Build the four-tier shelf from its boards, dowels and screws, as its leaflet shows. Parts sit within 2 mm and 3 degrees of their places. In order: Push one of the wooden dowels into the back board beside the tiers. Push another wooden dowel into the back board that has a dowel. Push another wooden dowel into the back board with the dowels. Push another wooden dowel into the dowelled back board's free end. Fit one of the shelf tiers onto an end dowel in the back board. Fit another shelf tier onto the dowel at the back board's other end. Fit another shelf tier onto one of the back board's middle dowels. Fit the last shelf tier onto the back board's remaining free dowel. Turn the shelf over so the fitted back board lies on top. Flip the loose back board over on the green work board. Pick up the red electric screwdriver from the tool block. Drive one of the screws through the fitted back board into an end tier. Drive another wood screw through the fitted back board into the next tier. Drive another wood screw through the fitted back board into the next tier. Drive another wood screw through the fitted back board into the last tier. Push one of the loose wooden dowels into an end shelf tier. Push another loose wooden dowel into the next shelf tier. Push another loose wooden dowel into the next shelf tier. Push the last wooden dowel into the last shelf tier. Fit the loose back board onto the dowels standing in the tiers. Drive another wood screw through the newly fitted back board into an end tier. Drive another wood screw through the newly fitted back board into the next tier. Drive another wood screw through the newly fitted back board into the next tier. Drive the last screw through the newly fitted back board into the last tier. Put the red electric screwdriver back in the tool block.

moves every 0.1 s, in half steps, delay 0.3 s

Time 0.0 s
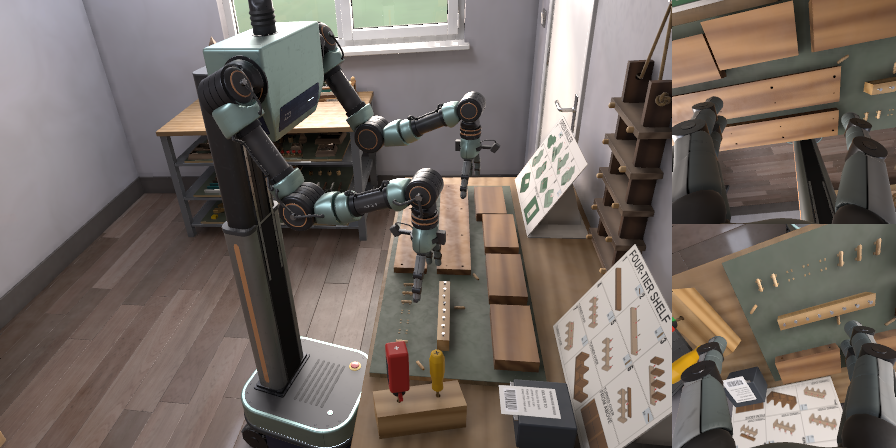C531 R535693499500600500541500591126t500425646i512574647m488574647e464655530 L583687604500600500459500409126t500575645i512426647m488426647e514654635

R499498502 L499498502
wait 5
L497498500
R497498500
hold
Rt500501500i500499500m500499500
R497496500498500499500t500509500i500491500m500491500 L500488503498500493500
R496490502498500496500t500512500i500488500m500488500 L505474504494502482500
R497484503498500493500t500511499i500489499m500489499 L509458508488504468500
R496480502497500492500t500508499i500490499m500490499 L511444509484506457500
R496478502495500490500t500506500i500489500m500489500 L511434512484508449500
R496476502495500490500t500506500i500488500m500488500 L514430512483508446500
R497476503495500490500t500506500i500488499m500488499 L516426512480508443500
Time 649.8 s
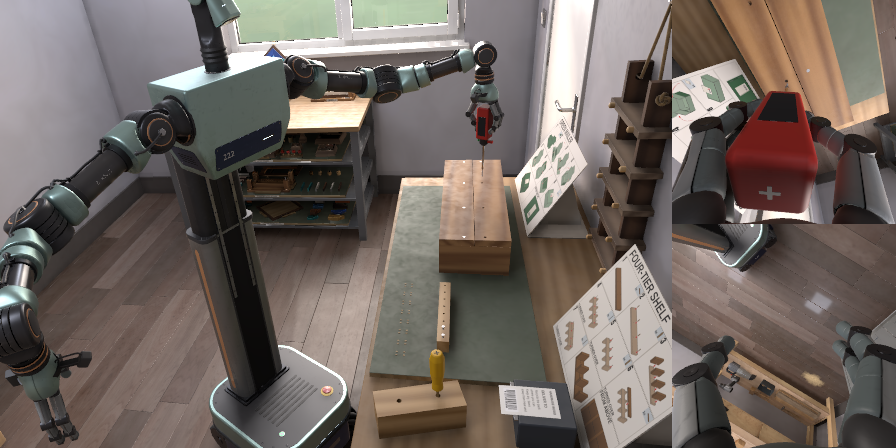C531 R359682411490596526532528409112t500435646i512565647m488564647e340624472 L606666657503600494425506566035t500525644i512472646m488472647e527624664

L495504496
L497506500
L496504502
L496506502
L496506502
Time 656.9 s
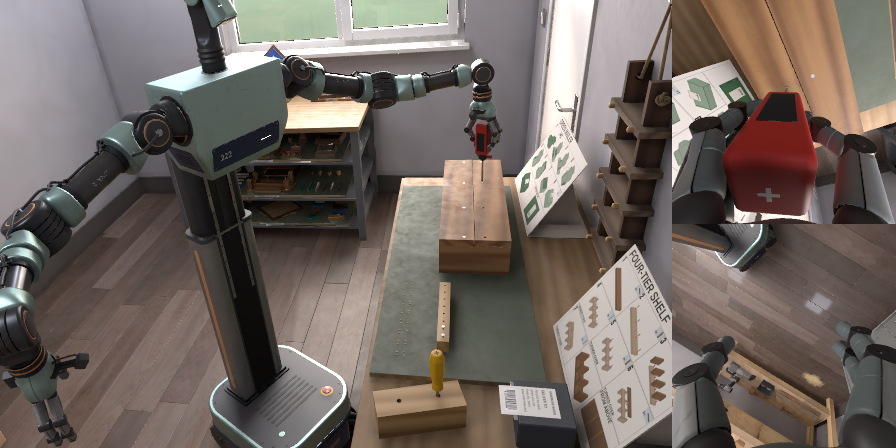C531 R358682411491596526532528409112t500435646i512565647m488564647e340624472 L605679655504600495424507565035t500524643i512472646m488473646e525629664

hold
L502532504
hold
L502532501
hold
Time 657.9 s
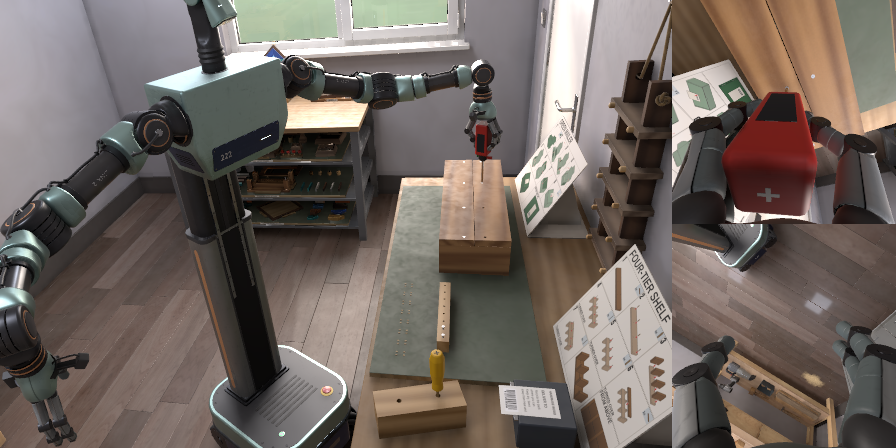C531 R358682411491596526532528409112t500435646i512565647m488564647e340624472 L605680655504600495424507565035t500524643i512472646m488473646e525630663

hold
hold
L502532501
hold
L500534503
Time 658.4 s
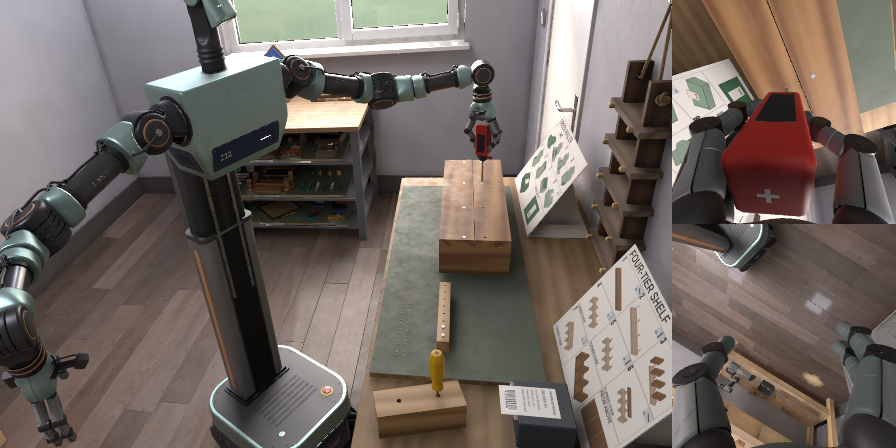C531 R358682411491596526532528409112t500435646i512565647m488564647e340624472 L605680655504600495424507564035t500524643i512472646m488473646e525630663

hold
hold
hold
hold
L503530503
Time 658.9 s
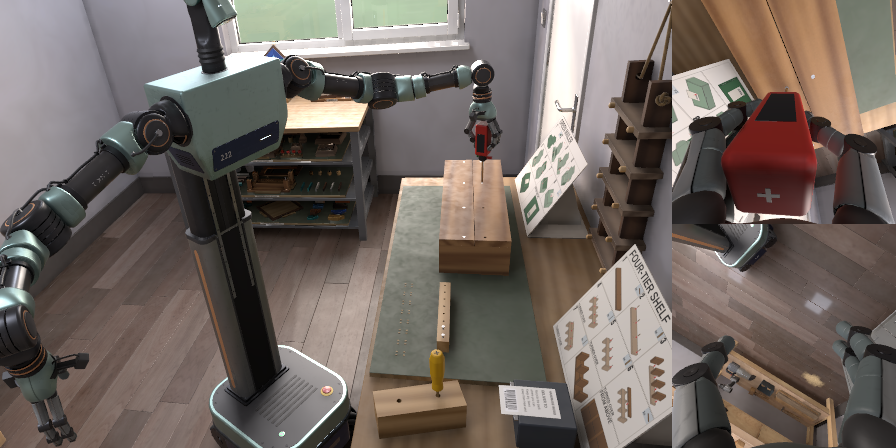C531 R358682411491596526532528409112t500435646i512565647m488564647e340624472 L605680655504600495423507564035t500524643i512471646m488473646e525630663

L502508501
L501486493
L493472462495506506500
L480462425489504509500
L473468397485500511500
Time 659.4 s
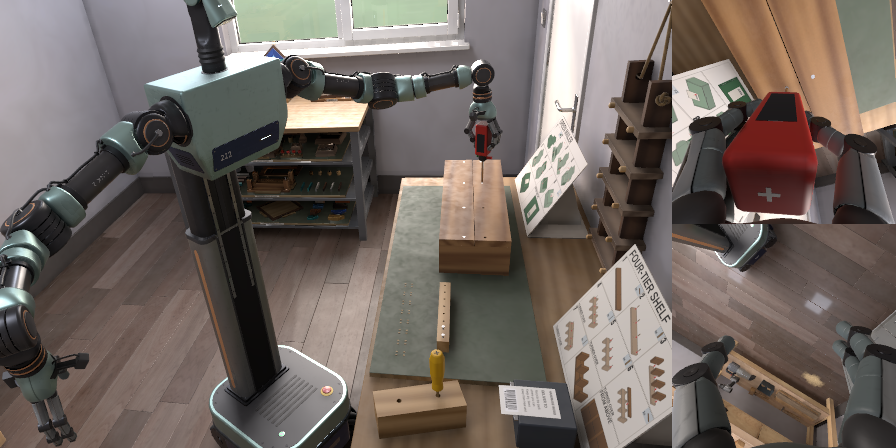C531 R359682411490596526532528409112t500435646i512565647m488564647e340624472 L605680655503600495424506565035t500524643i512472646m488473646e525630663

L473480381484498513500
L483490376481498516500
L493496377481496516500
L497496378481496516500
L496496383483496514500
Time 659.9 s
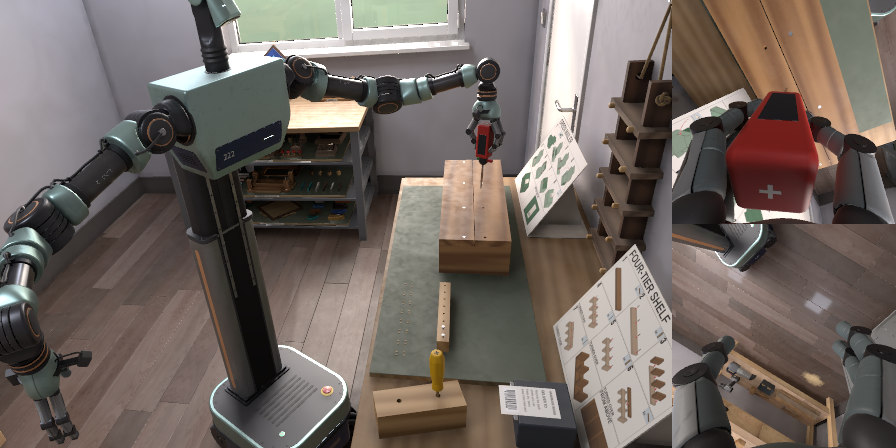C531 R359682411490596526532528409112t500435646i512565647m488564647e339624472 L601674632494599484424506565035t500525644i512472647m488473646e529633653

L493490380485496511500
L486488379488496508500
L480490380493498505500
L473496384497498503500
L463506386503500500500
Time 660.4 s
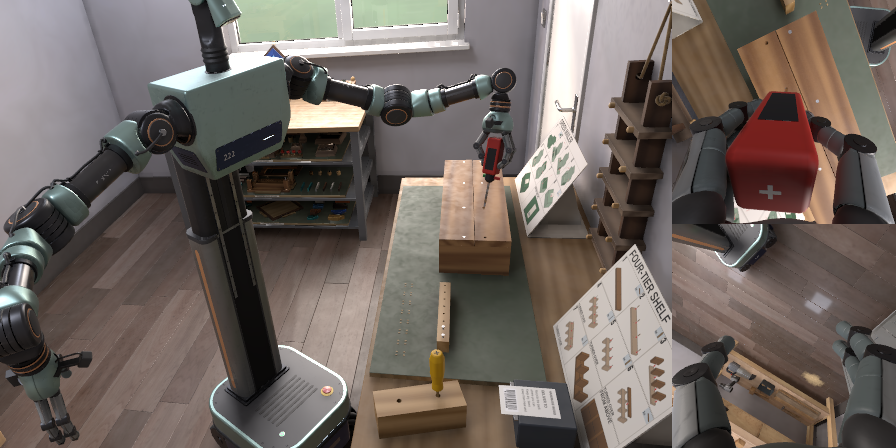C531 R359682411490596526532528409112t500435646i512565647m488564647e339624472 L600673600482594470421505561035t500525644i512472647m488473646e533633632

L454516388507502498500
L444524396511504496500
L437530395514506493500
L433532400515506492500
L432530401513504491500
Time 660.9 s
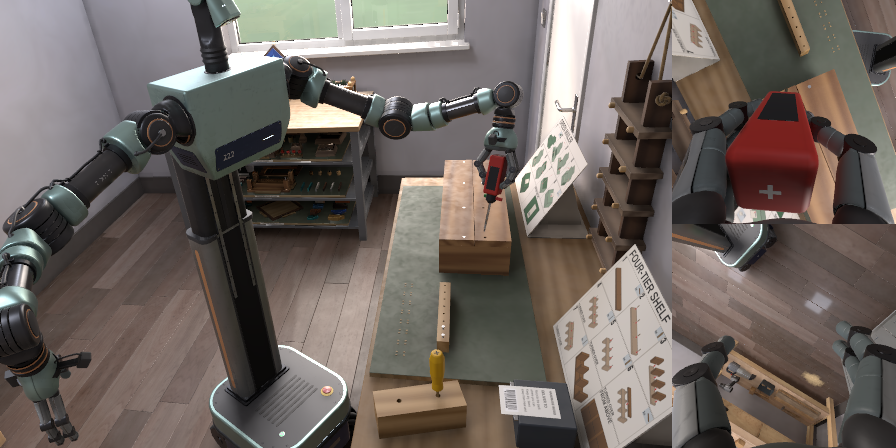C531 R359682411490596526532528409112t500435646i512565647m488564647e339624472 L591675570481594471421503561035t500525644i512472647m488473646e529640614

L429528404513504491500
L426526402512504489500
L428520406512502489500
L425516403509502489500
L423512402508502491500
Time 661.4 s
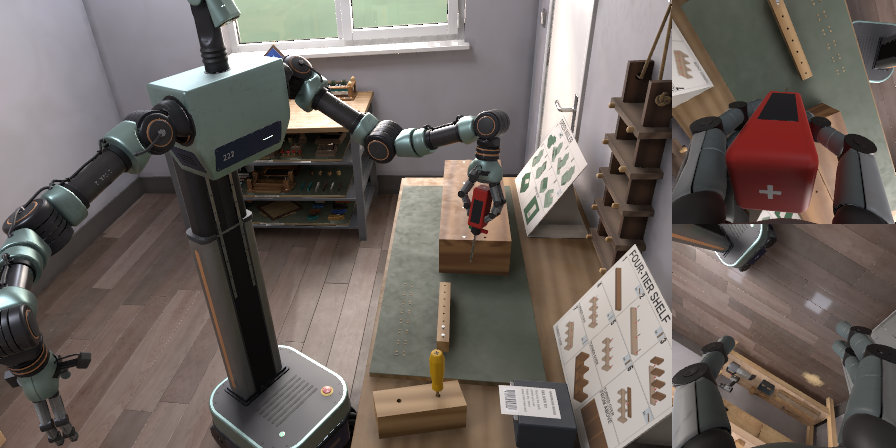C531 R359682411490596526532528409112t500435646i512565647m488564647e339624472 L574684543488598485424501565035t500525644i512472647m488473646e516649595

L425508406508500491500
L424504405505500491500
L425506409502500491500
L438518425501500493500
L455530451501500493500
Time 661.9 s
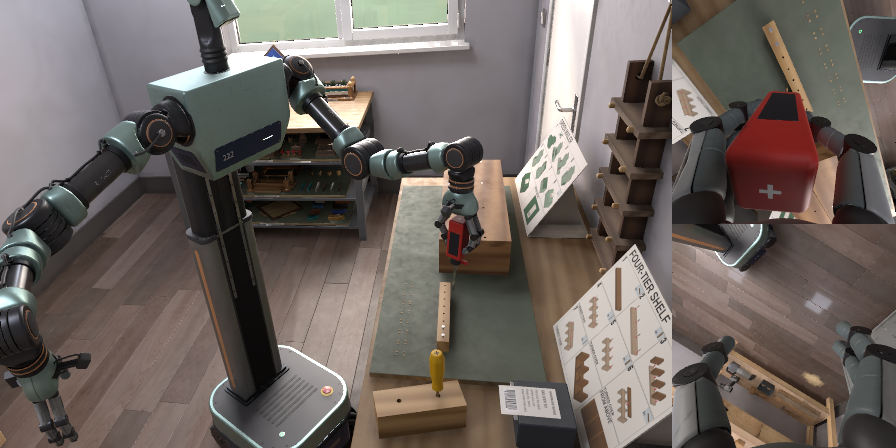C531 R359682411490596526532528409112t500435646i512565647m488564647e339624472 L554688518497600493424502565035t500525644i512472647m488473646e500649576

L476536476
L491536495
L499522504
L500506506
hold
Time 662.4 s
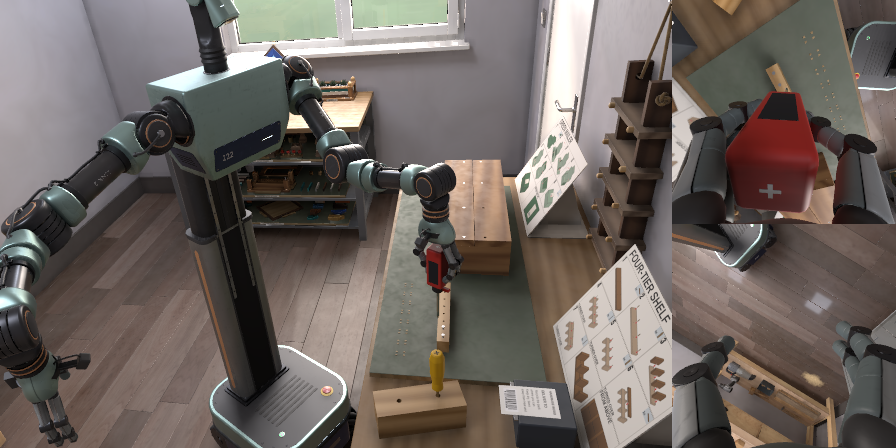C531 R359682411490596526532528409112t500435646i512565647m488564647e339623472 L542695503502600495425505566035t500525644i512472647m488473646e492647569

hold
L497496503
hold
L500496506
L502496507
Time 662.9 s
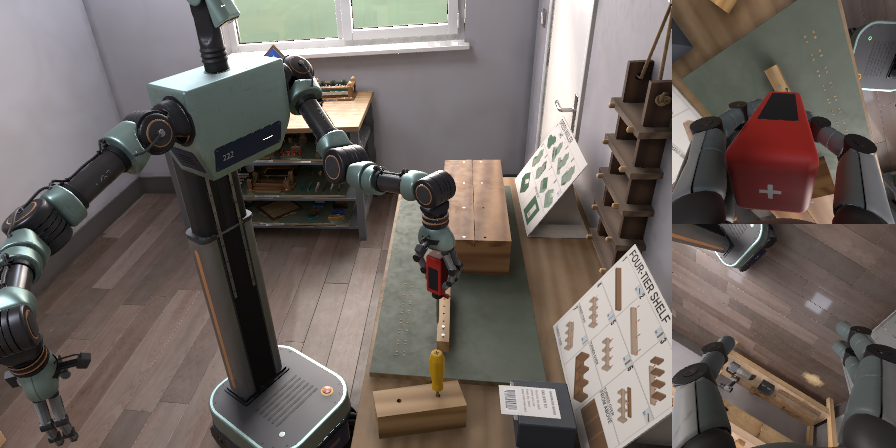C531 R359682411490596526532528409112t500435646i512565647m488564647e339623472 L542698503502600495425505566035t500525644i512472647m488473646e492647569

hold
hold
hold
L499496504
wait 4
L511484494
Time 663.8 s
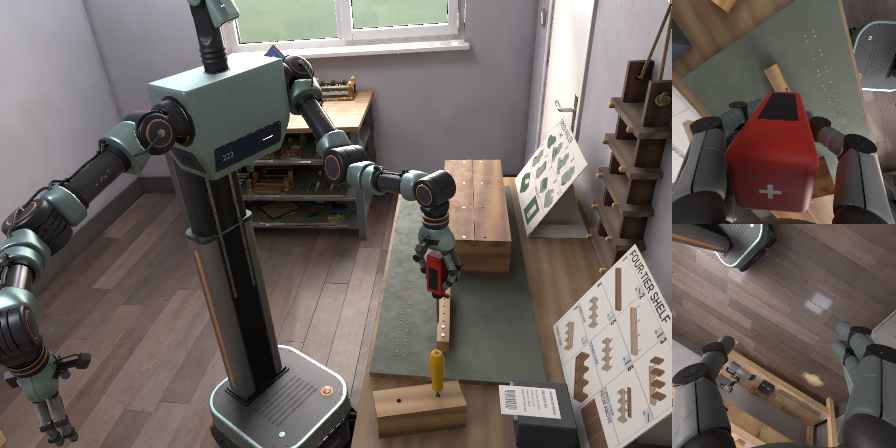C531 R359682411490596526532528409112t500435646i512565647m488564647e339623472 L543698504502600495425505566035t500525644i512472647m488473646e492648569

L520476486497500500500
L518482489
L507500498
L499506502
L496508505
L496506505
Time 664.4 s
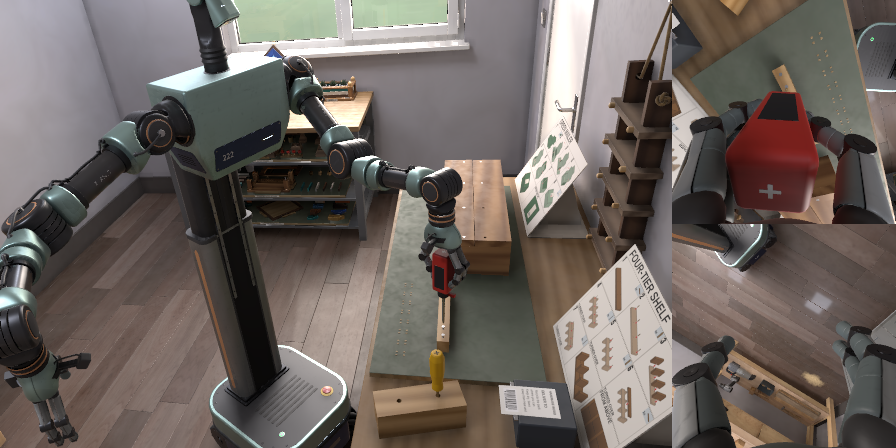C531 R359682411490596526532528409112t500435646i512565647m488564647e339624472 L546696501502600494425505566035t500525644i512472647m488473646e496643568

L499504504
L499502504
L499504504
hold
hold
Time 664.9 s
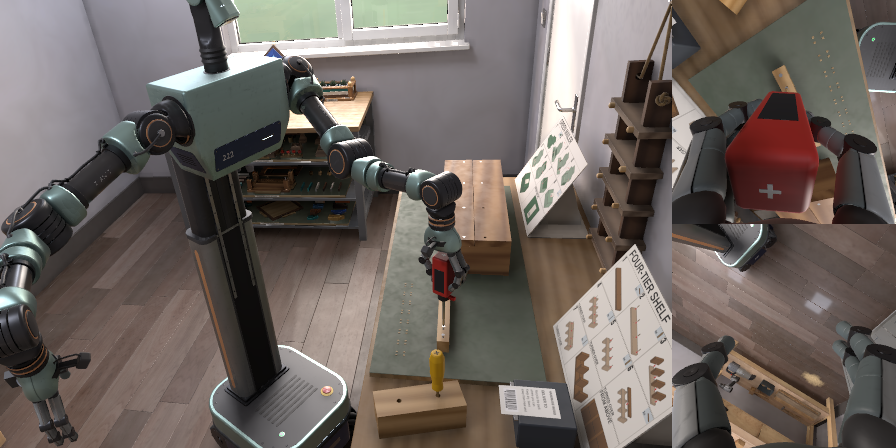C531 R359682411490596526532528409112t500435646i512565647m488564647e339623472 L546698501502600493425506566035t500525644i512472647m488473646e496643568

hold
hold
L499500504499500502500
L499494504
L499494504
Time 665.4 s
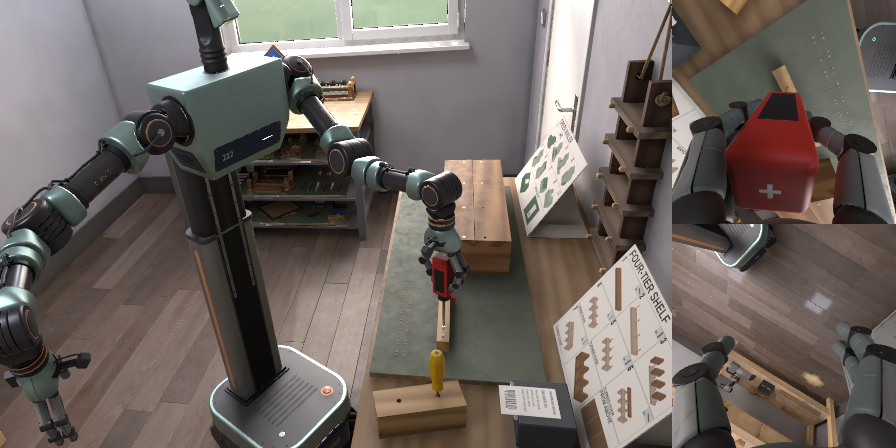C531 R359682411490596526532528409112t500435646i512565647m488564647e339624472 L546698501502600494425506566035t500525644i512472647m488473646e496643568

L500492503
L502492504
L500494506
L496496507
hold
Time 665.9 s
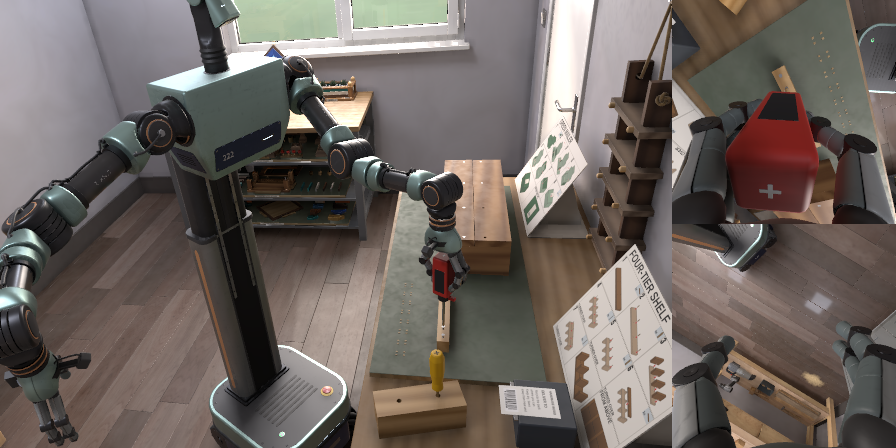C531 R359682411490596526532528409112t500435646i512565647m488564647e339624472 L546698501501600493425506566035t500525644i512472647m488473646e496643568

L495494503
hold
L496494502
L498494499
L500496500
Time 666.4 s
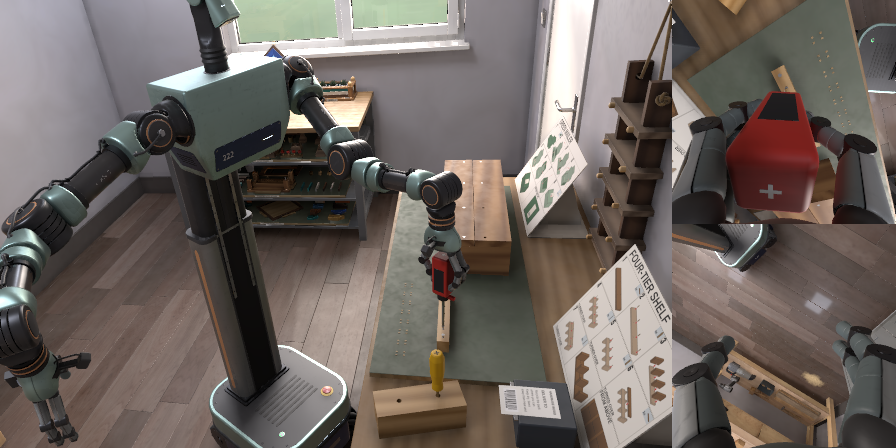C531 R359682411490596526532528409112t500435646i512565647m488564647e339623472 L545698501501600493425506566035t500525644i512472647m488473646e495644569

L502496501
L503496505
L503494505
L499496507
L498498506
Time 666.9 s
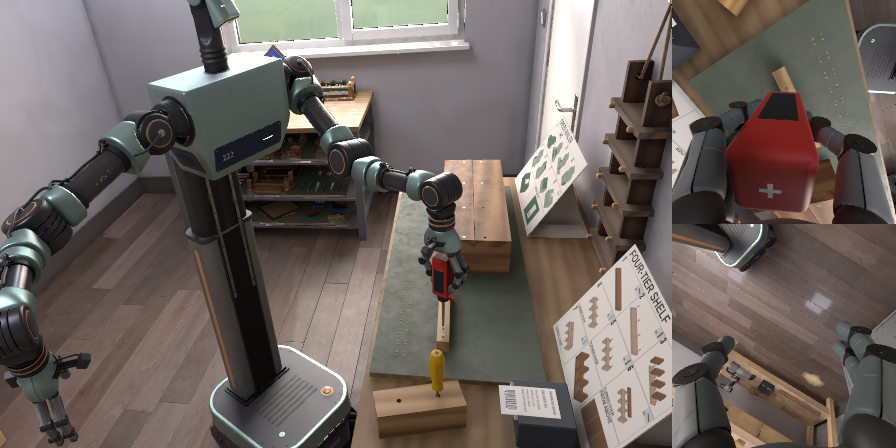C531 R359682411490596526532528409112t500435646i512565647m488564647e339623472 L546698500501600493425506566035t500525644i512472647m488473646e496643568

L496502505
L497502503
hold
hold
hold
